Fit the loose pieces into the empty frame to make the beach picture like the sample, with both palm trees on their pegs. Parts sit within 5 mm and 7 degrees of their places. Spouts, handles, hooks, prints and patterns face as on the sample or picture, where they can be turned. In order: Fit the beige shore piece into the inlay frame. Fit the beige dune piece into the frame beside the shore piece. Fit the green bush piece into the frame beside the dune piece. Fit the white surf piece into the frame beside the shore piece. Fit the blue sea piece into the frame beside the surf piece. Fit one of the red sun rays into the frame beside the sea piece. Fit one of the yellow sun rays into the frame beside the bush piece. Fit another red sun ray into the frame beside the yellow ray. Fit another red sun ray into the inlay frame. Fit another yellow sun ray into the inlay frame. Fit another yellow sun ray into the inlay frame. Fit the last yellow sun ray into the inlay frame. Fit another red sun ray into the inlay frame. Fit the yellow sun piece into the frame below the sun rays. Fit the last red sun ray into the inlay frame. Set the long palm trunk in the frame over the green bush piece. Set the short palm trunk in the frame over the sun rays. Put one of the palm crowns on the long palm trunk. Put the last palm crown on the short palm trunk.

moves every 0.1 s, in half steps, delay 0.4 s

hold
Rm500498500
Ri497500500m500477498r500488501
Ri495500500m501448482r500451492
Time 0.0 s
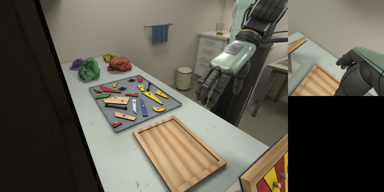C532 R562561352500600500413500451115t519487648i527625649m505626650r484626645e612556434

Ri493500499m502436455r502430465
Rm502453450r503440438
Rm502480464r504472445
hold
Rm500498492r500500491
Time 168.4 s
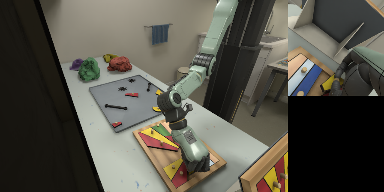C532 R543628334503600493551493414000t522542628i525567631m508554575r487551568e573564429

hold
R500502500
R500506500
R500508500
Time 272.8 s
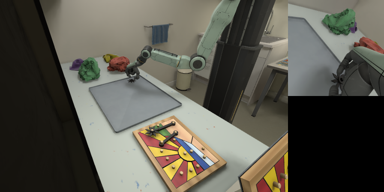C532 R474625527498600501419497559020t522529629i523583630m508553589r487548580e584579487

R499506508
hold
hold
R501500498
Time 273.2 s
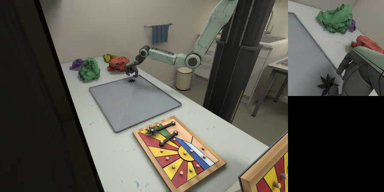C532 R471627538498600502419497558020t522529629i523583630m508553589r487548580e580578492

hold
hold
R500512500500498500500
R500524500
R500528500
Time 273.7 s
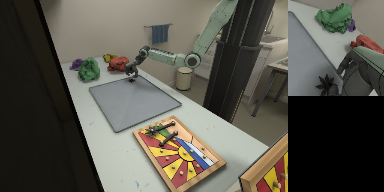C532 R471628539497600502419497558020t522529629i523583630m508553589r487548580e580577492

R500528500
R500526500
R500518500
R500510500
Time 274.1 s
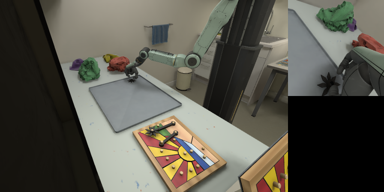C532 R471631539497600502418497558020t522529629i523583630m508553589r487548580e580577492

R500506500
hold
hold
hold
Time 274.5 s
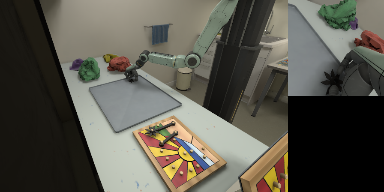C532 R471636539497600502418497558020t522529629i523583630m508553589r487548580e580577492

Rt500503500i500497500
Rt500505500i501495500
hold
Ri501495500
Ri500495500
Rt500501500i500495500
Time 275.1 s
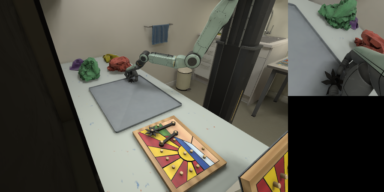C532 R471637539497600502418497558018t522531629i523582630m508553589r487548580e580577492

Rt500502500i501495500
Rt500504500i500500501
Rt500502499i500498499
Rt500505497i500495497m500500496r500500497
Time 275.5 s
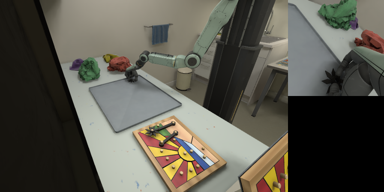C532 R471637539497600502418497558011t522534629i524576630m508553589r487548580e580577492

Rt501507496i502491495r500500496
Rm500500496
Rt501508497i502491496m500500496r500500497
R500496500m500500496r500500497
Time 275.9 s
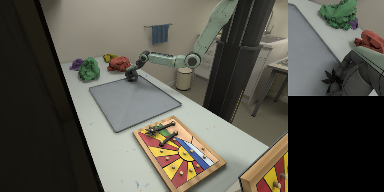C532 R471637539497600502418496558009t522536629i524574631m508553589r487548580e580577492

R500488500m500500496r500500497
R500480500m500500496r500501497
R500474500m500500496r500501497
R500468500
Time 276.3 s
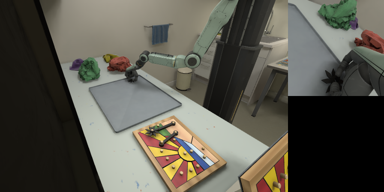C532 R471637539497600502418496558007t523537628i524573630m508553583r487548575e580577492

R500468500m500501497r500501497
R500472500
R500476500
R500484500r500502498
